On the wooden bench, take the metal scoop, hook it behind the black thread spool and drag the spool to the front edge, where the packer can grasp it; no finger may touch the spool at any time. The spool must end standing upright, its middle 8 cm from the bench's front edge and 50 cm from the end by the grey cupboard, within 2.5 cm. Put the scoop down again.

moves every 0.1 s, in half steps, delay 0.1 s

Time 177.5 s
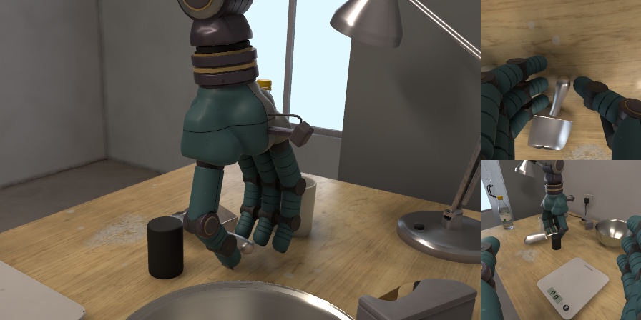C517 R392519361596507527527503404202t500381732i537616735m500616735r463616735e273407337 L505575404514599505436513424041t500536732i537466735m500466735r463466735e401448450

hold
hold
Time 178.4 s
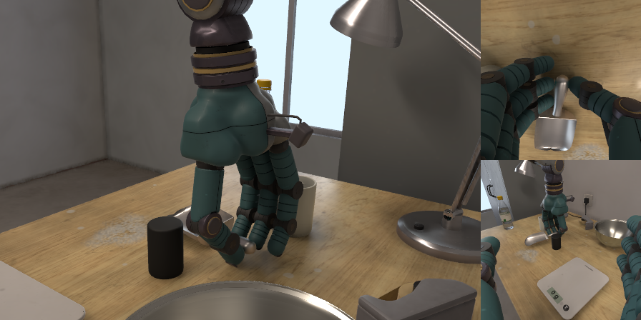C517 R392519361596507527527503404202t500381732i537616735m500616735r463616735e273407337 L505576404514599505436513424021t500527732i537478735m500477735r463477735e401448450

Lt500497498i500502499m500504498r500503499
Lt500491496i500502498m500503498r500505498
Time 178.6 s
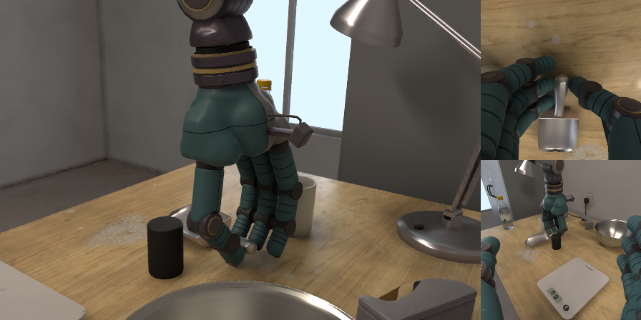C517 R392519361596507527527503404202t500381732i537616735m500616735r463616735e273407337 L505576404514599505436513424022t500528732i537480735m500478735r463476734e401448450

L500496503t500492497r500504499
L501496499499502499500i500503500m500505499r500505499
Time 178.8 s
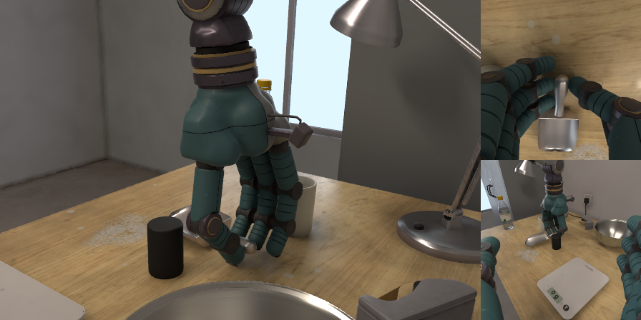C517 R392519361596507527527503404202t500381732i537616735m500616735r463616735e273407337 L505576404514599505436513424020t500526731i537480734m500478734r463478734e401448450

L506494489497508497500i500502500m500506498
L513494478495514494500m500507498
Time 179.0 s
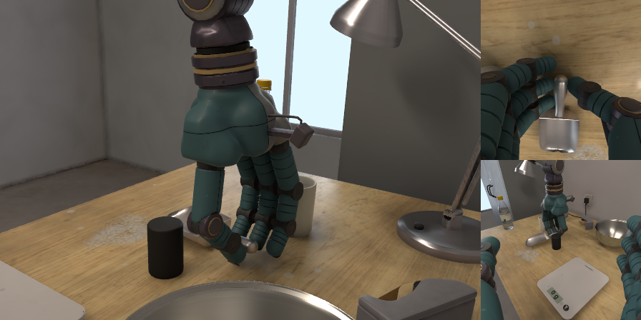C517 R392519361596507527527503404202t500381732i537616735m500616735r463616735e273407337 L506576404514599505435513425019t500525731i537482733m500477735r463479734e401449451

L520494469492520491500
L523494463491522487500
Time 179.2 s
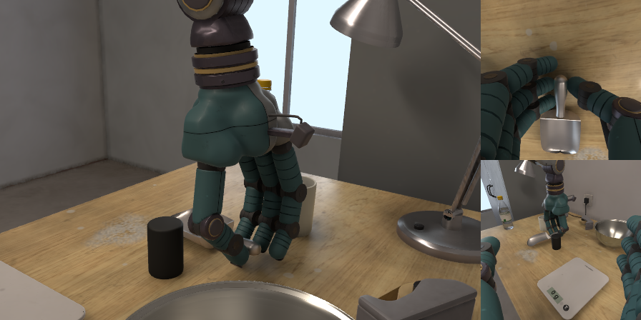C517 R392519361596507527527503404202t500381732i537616735m500616735r463616735e273407337 L507576402516599503432513428019t500525731i537482733m500477735r463479734e401449451

L525492462491524487500
L522494464492522488500
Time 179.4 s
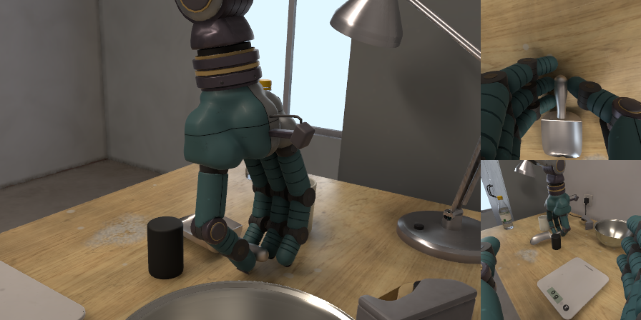C517 R392519361596507527527503404202t500381732i537616735m500616735r463616735e273407337 L510576396521598498426514434019t500525731i537483733m500477735r463480734e401449451

L519494473492516491500
L511496482493510493500
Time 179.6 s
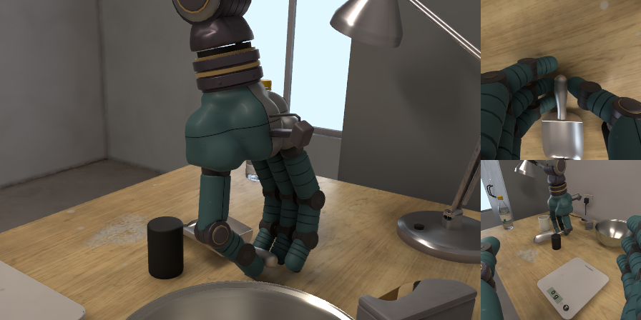C517 R392519361596507527527503404202t500381732i537616735m500616735r463616735e273407337 L512575393523597495422515439019t500525731i537483733m500477735r463481734e402450451

L505494493496506496500t500497499m500504499r500501500
Lt500501500m500501500r500499500
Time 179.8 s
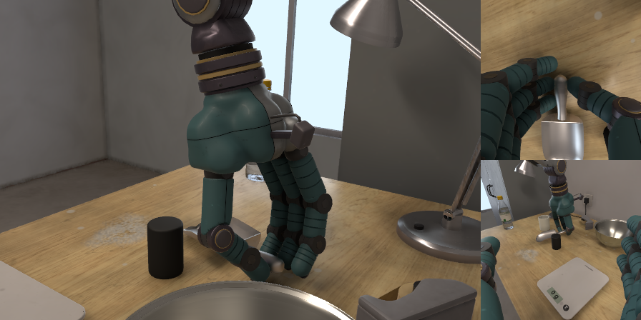C517 R392519361596507527527503404202t500381732i537616735m500616735r463616735e273407337 L514575391525597492420516442019t500525731i537483733m500477735r463481734e402450451

Li500499500m500499500
Lt500502500i500498500m500498500r500498500
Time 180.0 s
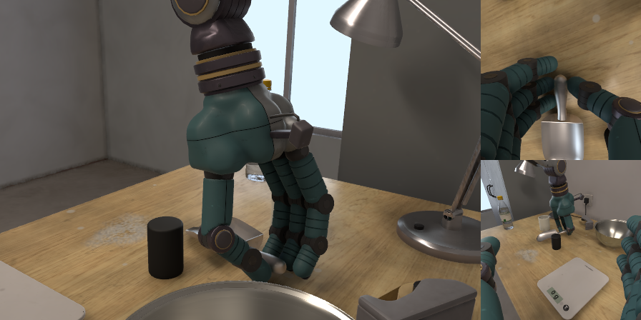C517 R392519361596507527527503404202t500381732i537616735m500616735r463616735e273407337 L514575390525596491420516443020t500525731i537483733m500477735r463480734e402450451

L498496504t500502500i500497500m500497500r500497500
Lt500503500i500496500m500497500r500497500
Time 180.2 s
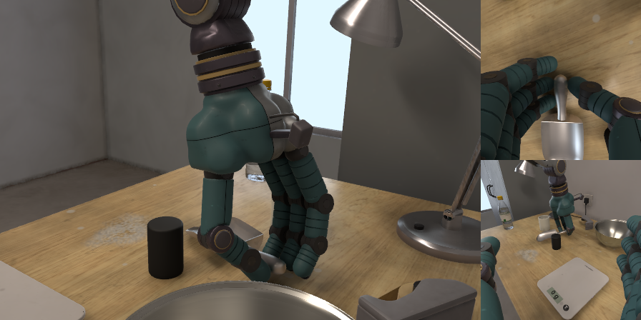C517 R392519361596507527527503404202t500381732i537616735m500616735r463616735e273407337 L514575390525596491420516443022t500526731i537482733m500476735r463479734e402450451

L498496504t500505500i500491500m500495499r500493500
Lt500504501i500491501r500493501
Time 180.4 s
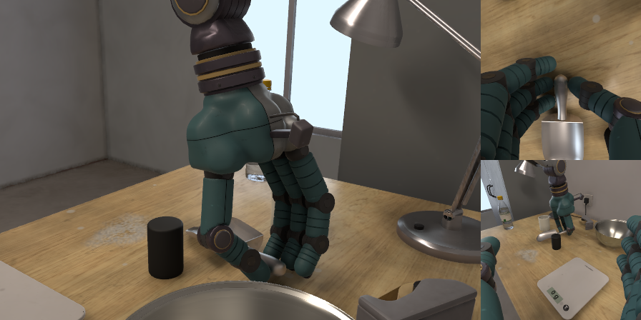C517 R392519361596507527527503404202t500381732i537616735m500616735r463616735e273407337 L514575390526596491420516443025t500527731i537480733m500474735r463478734e402450451

Lt500503501
hold
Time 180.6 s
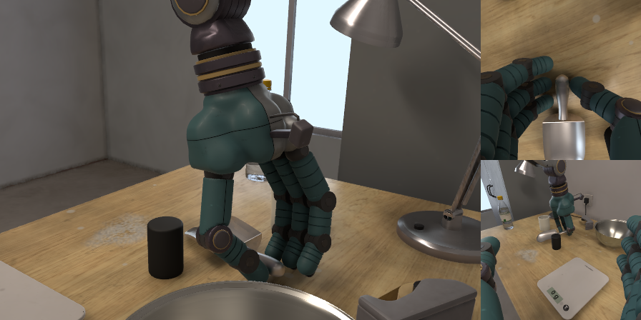C517 R392519361596507527527503404202t500381732i537616735m500616735r463616735e273407337 L514575390526596491420516443031t500531731i537473734m500471734r463472734e402450451

hold
Lt500501500
hold
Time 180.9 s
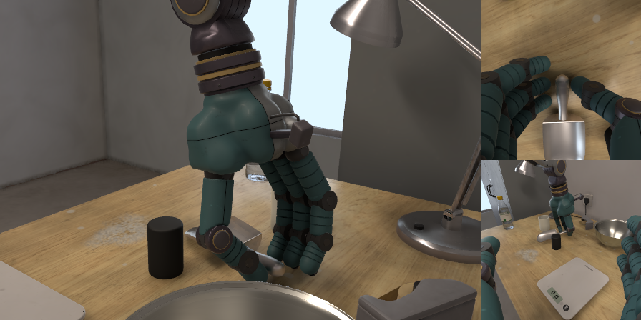C517 R392519361596507527527503404202t500381732i537616735m500616735r463616735e273407337 L514575390526596491420516442034t500532732i537471734m500470734r463471735e402450451

Li500499500
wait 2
L495496507500500497500
L491498508502498496500
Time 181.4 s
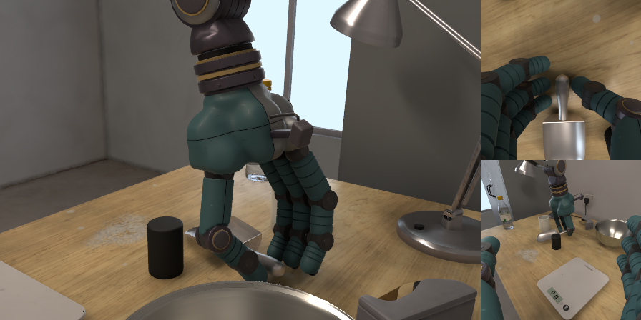C517 R392519361596507527527503404202t500381732i537616735m500616735r463616735e273407337 L514575390526596491420516443034t500532732i537471734m500470734r463471735e401449451

L487500509506498492500
L487502512508496491500
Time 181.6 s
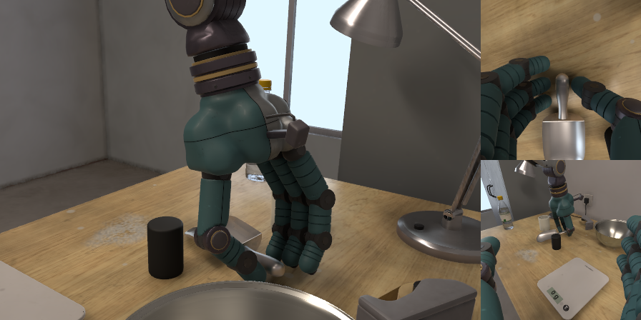C517 R392519361596507527527503404202t500381732i537616735m500616735r463616735e273407337 L514575391527596492421518442034t500532732i537470734m500470734r463471735e401447450

L485502513509496489500
L488502516508496491500
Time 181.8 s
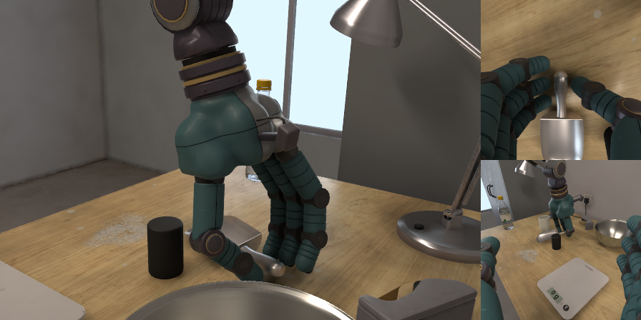C517 R392519361596507527527503404202t500381732i537616735m500616735r463616735e273407337 L512576392532595495422523441033t500531731i537470734m500470734r463471735e396444445

L489504512506498492500
Lt500502501
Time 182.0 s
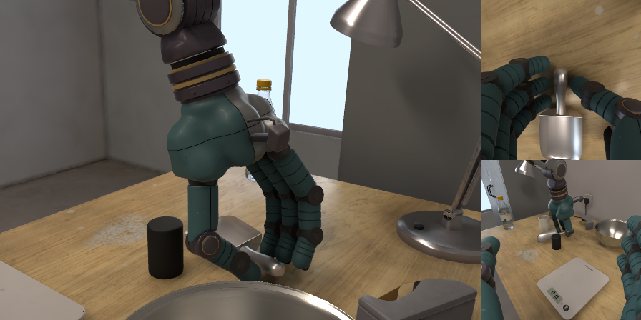C517 R392519361596507527527503404202t500381732i537616735m500616735r463616735e273407337 L512576392534594497423526441032t500531731i537470734m500470734r463471735e395442444

hold
Lt500504502
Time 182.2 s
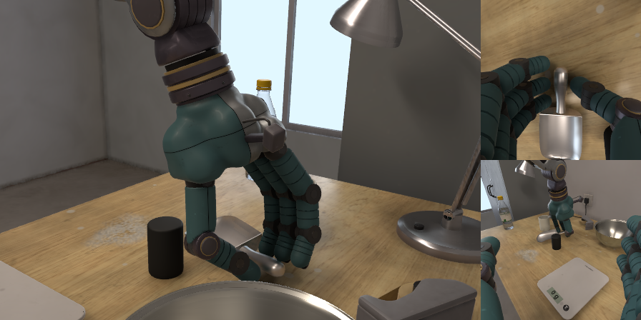C517 R392519361596507527527503404202t500381732i537616735m500616735r463616735e273407337 L511576393535593497424527441032t500530731i537470734m500470734r463471735e393441443

hold
Lt500497501i500505500m500505500r500506499
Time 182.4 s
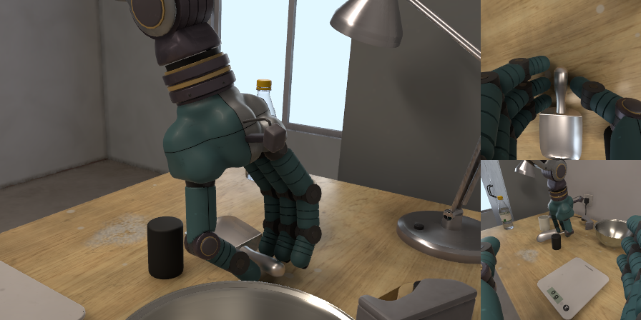C517 R392519361596507527527503404202t500381732i537616735m500616735r463616735e273407337 L512575393535594498424527441032t500531731i537470734m500470734r463471735e393442443

Lt500491501i500510501m500510501r500512500
Lt500489501i500511501m500511501r500512500
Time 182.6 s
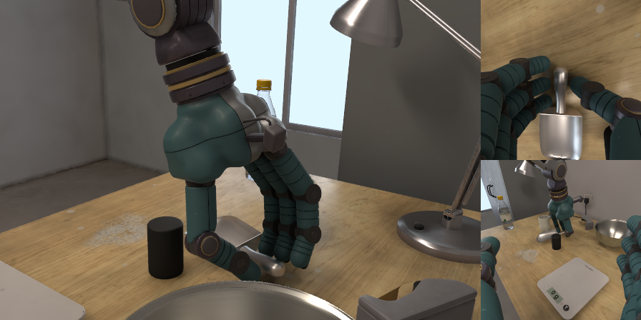C517 R392519361596507527527503404202t500381732i537616735m500616735r463616735e273407337 L511576392535594498424527441025t500527731i537474735m500474735r463476734e393442443

Lt500498500i500501500m500501500r500500499
Lt500495497i500502498m500504497r500502498
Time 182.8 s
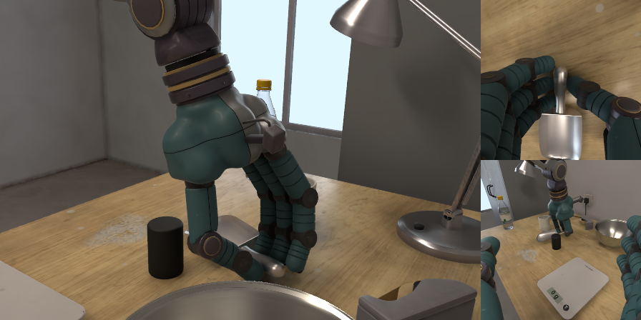C517 R392519361596507527527503404202t500381732i537616735m500616735r463616735e273407337 L511576393535594498424527441019t500524732i537480735m500476736r463480735e393442443

Lt500484492i500506496m500511495r500507496
Lt500475488i500513495m500516494r500513495
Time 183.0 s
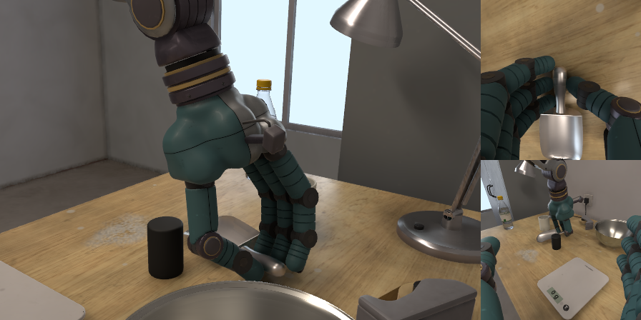C517 R392519361596507527527503404202t500381732i537616735m500616735r463616735e273407337 L511576393535594498424527441019t500523731i537479734m500476735r463479734e393442443

Lt500476489m500517494r500513496
Lt500478490i500508497
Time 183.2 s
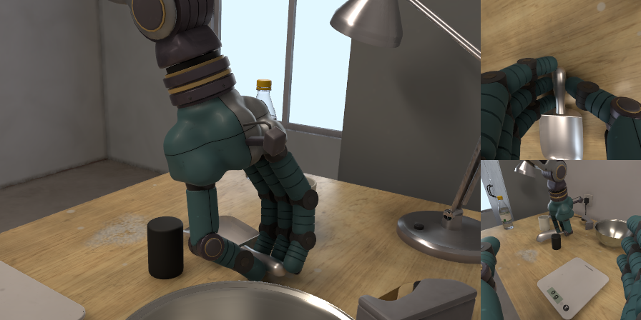C517 R392519361596507527527503404202t500381732i537616735m500616735r463616735e273407337 L511576393535594498424527441017t500521730i537483732m500476735r463481733e393442443

Lt500484494i500505499m500515495r500508498
Lt500485494i500504499m500514495
Lt500482493i500506498m500516495r500509497
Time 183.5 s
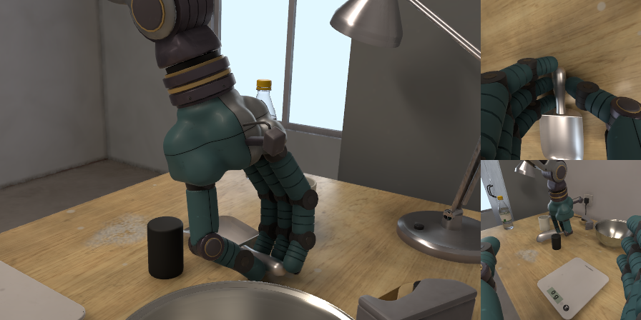C517 R392519361596507527527503404202t500381732i537616735m500616735r463616735e273407337 L511576393535594498424528441017t500521730i537483732m500476735r463482733e393442442

L498498504t500479491i500507497m500517494r500511496
L498496504t500477489i500509496m500519493r500512495
L498490504t500476490
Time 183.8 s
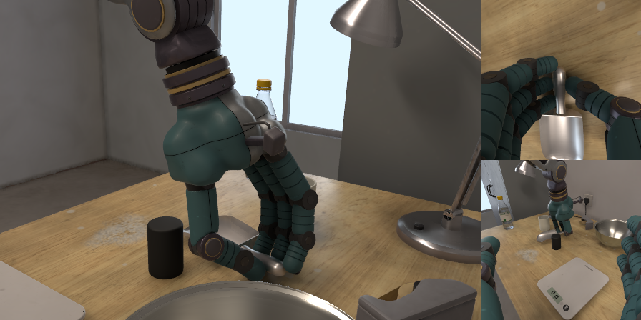C517 R392519361596507527527503404202t500381732i537616735m500616735r463616735e273407337 L511576393535594498424528442017t500521730i537483733m500476735r463482733e393442442

L498476504499502499500i500509497
L498454504497506497500r500513496
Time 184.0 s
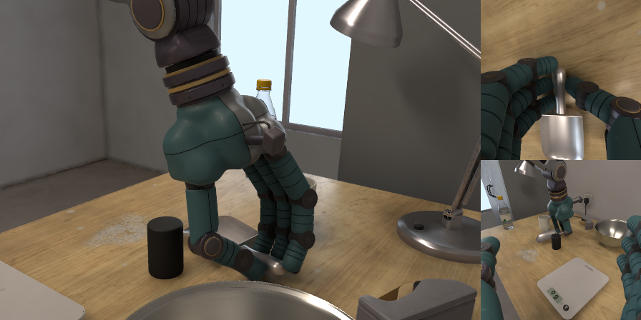C517 R392519361596507527527503404202t500381732i537616735m500616735r463616735e273407337 L511576393535594498424528442017t500521730i537483732m500476735r463482733e393442442

L498430504492512494500
L494418505488518492500
